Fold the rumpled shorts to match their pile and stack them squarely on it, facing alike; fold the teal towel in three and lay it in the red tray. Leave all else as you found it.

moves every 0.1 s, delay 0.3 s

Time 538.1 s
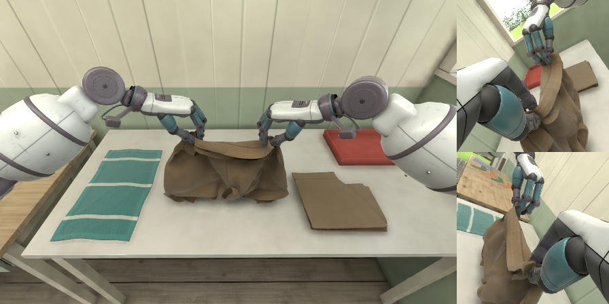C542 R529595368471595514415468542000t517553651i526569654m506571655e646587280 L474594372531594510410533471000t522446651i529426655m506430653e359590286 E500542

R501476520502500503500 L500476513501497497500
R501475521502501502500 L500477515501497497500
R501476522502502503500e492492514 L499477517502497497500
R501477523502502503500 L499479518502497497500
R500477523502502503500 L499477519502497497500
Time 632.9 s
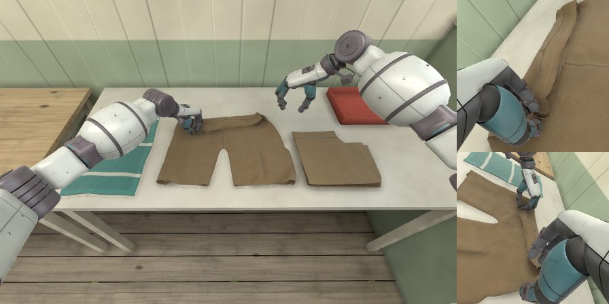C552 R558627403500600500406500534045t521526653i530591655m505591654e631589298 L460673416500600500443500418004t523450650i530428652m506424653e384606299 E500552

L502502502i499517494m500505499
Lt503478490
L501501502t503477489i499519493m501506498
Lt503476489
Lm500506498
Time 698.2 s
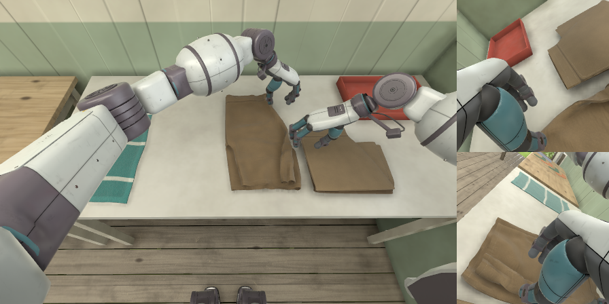C558 R563640345489599501401489510049t521523653i530593655m506593654e661577257 L548645400500600500401500488050t521477653i530407655m506407654e436589331 E500558

R504496488499500497500 L460493492499499500500e462500491
R504496489500500497500 L458493492e460499489
R504496490500499497500 L455492492499499500500e458498487
R503497490 L452494491499498500500e457498485
R502498490499500498500 L448496490e455498482
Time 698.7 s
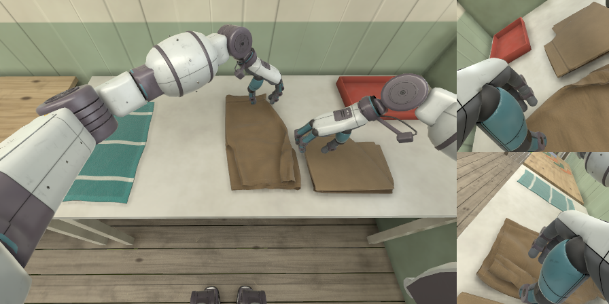C558 R566637339494600501401494509049t521523653i530593655m506593654e664572253 L530641397500600501401500485050t521477653i530407655m506407654e417588328 E500558

R502498490499500497500 L446497489499499500500e455497479
R501498492 L448497491
R500499493499499498500 L454499492499499500500
R500500495 L464500493
R501500497500500498500 L475500495
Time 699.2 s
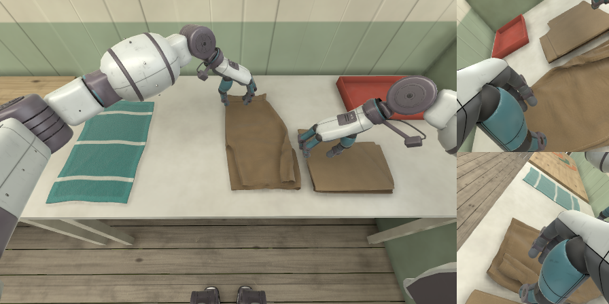C558 R568635334498600500400498509049t521523653i530593655m506593654e666568250 L504638391500600500401500483050t521477653i530407655m506407654e394587319 E500558

L487500498
hold
hold
hold
L502500494
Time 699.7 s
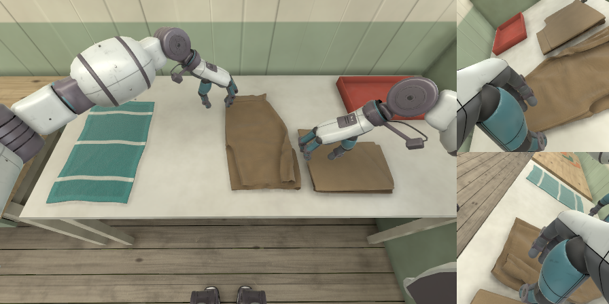C558 R568635332501600500400501508049t521523653i530593655m506593654e666566249 L490638389501600500402500482050t521477653i530407655m506407654e382587311 E500558

L504500486
L507501477
L509502471500500501500e491500493
L512504465e491501492
L514505462500501500500e492504491
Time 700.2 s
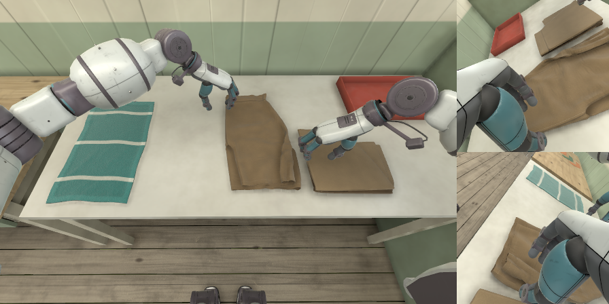C558 R568635332501600500400501508049t521523653i530593655m506593654e666566249 L491638385500600500402500482050t521477653i530407655m506407654e381587310 E500558

L513508461
L512509464
L512509466500501500500
L513511467499501501500
L512512470
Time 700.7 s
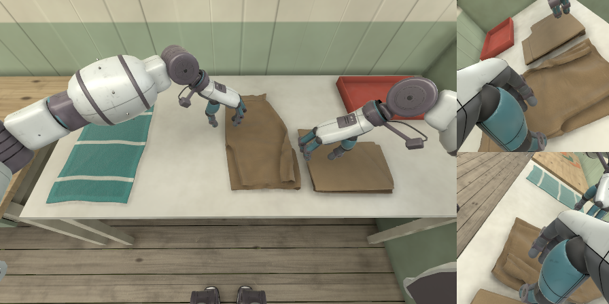C558 R568635332501600500400501508049t521523653i530593655m506593654e666567249 L497640367499600500401499483050t521477653i530407655m506407654e376589306 E500558

L512514472
L511515474500501500500
L511514475
L510515477500501500500
L510517479e503508497
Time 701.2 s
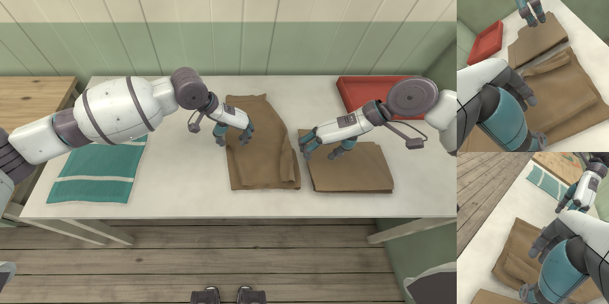C558 R568635332501600500400501508049t521523653i530593655m506593654e666566249 L504647351498600500401498484050t521477653i530407655m506407654e376594302 E500558

L510522481
L509525484
L508526487
L506526489
L504522492
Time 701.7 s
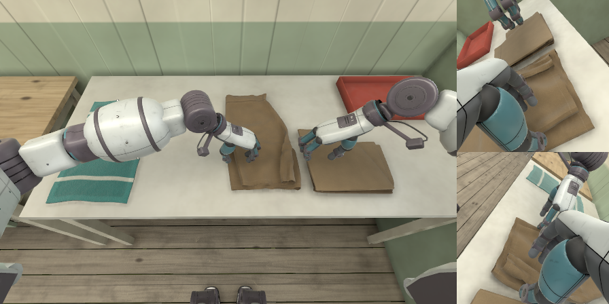C558 R568635332501600500400501508049t521523653i530593655m506593654e666566249 L509656340498600500401498485050t521477653i530407655m506407654e377599299 E500558

L503516495
hold
L500503499
L500500500
hold
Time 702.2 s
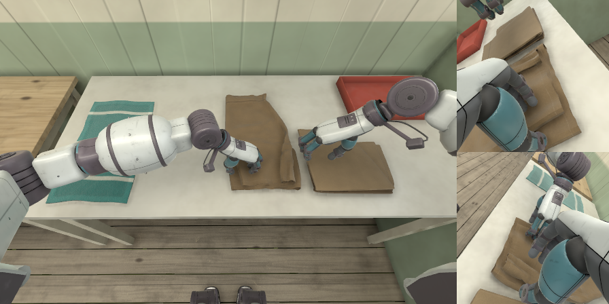C558 R568635332501600500400501508049t521523653i530593655m506593654e666566249 L512667335498600500401498485050t521477653i530407655m506407654e380605296 E500558

hold
L500502501
L500504500
L500505500
L500504500
L500504500
L500505499
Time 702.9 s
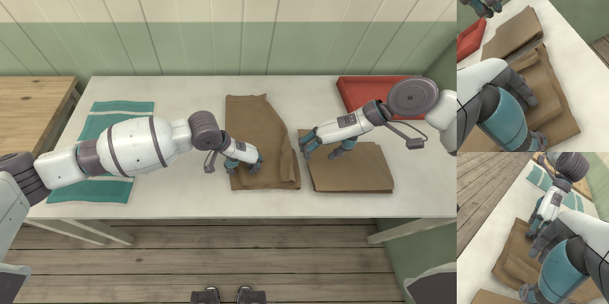C558 R568635332501600500400501508049t521523653i530593655m506593654e666566249 L512668335498600500401498485050t521477653i530407655m506407654e380606296 E500558

L500505500
L499505500
L499505500
L500500500i500499500m500499500
hold
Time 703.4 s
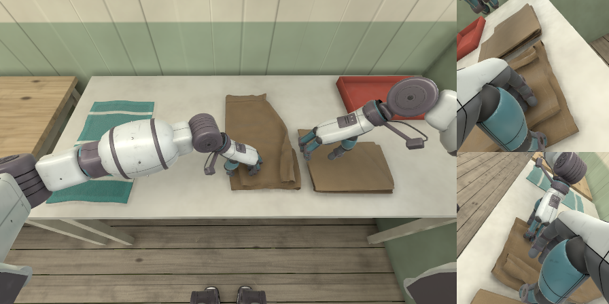C558 R568635332501600500400501508049t521523653i530593655m506593654e666566249 L512670335498600500401498485050t521477653i530407655m506407654e380607295 E500558

hold
Lm500499501
hold
hold
Lt500498500i500501500m500501500
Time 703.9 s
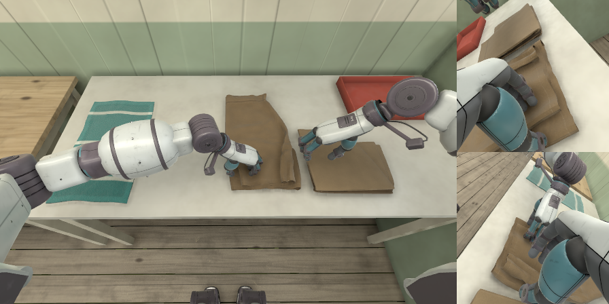C558 R568635332501600500400501508049t521523653i530593655m506593654e666566249 L512670335498600500401498485050t521477653i530407654m506407654e380607295 E500558

L501500500t500495500i500502500m500502500
L502500500t501483497i500510498m500506498
L503500501t502471493i500519496m500510497
Lt503466489i500523494m501513496
L502500501i500518496m501511498
L502500500t501487496i500510498m500509499
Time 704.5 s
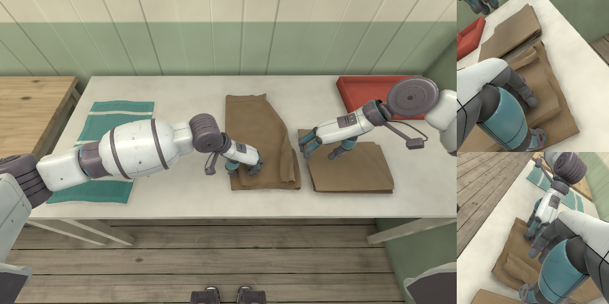C558 R568635332501600500400501508049t521523653i530593655m506593654e666566249 L512670335498600500401498485034t522467652i530413653m506411653e381607295 E500558

L503500500t501493498
L503500500t501494499i500508498m500504500
L503500500t500496500i500507499m500503501
L502500500t500498501m500501501
L502500501t500497500m500502501
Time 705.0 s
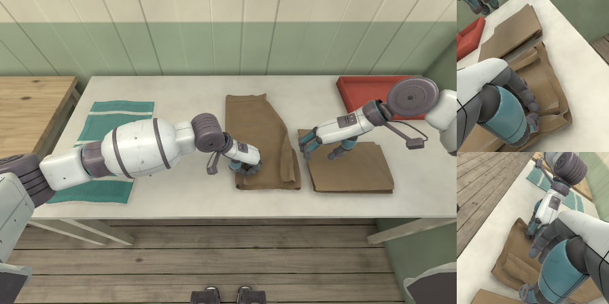C558 R568635332501600500400501508049t521523653i530593655m506593654e666566249 L514670336498600500401498485000t523445647i530427652m506426651e382607296 E500558

L503500501t500497500
L503500500t501495499i499508498m500503500
L503501500t501492497i499510497m500503499
L502501500t502487496i499513496m500505499
L502500500t503481492i500517494m500506498
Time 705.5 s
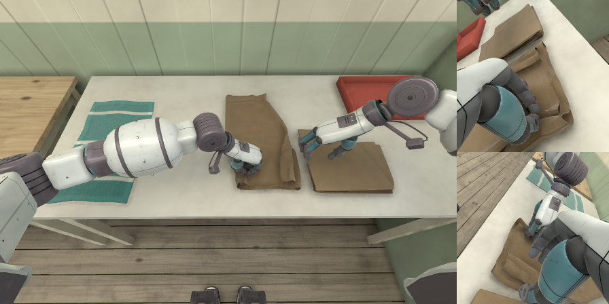C558 R568635332501600500400501508049t521523653i530593655m506593654e666566249 L515670336498600500401498485000t522446649i530428653m506429652e383608297 E500558

L502500500t503479491i500518493m500506498
L503501500t503477490i500521492m500507498
Lt503477489m501507497
L501501500t503476489i498522491
Lm501507497
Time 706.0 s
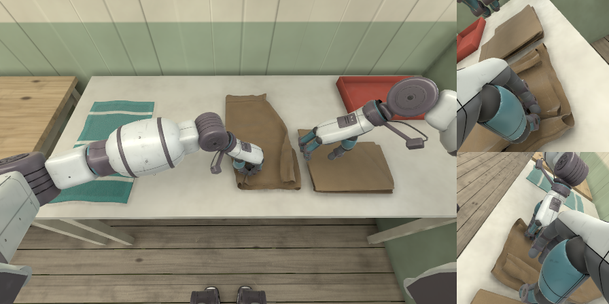C558 R568635332501600500400501508049t521523653i530593655m506593654e666566249 L516669336498600500401498485000t523446650i530428654m506432652e384608297 E500558

Lm500507497
Lt504475488i500523490
Lm500507497
hold
hold
